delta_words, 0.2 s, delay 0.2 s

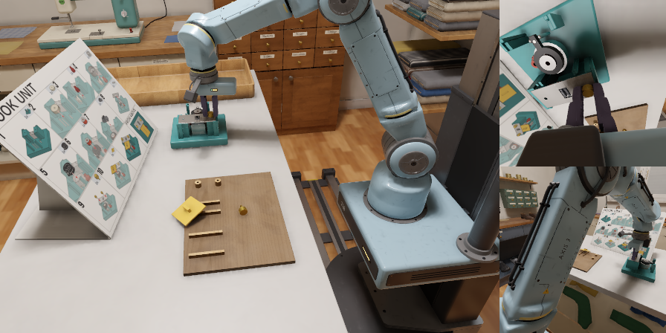R -121 456 877, 0 100 0, 100 0 -3, 15. Camera 542, -2 59 81, 100 3 0

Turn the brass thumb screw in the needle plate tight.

R right 3 up 1 away 5 cw 51 close 6
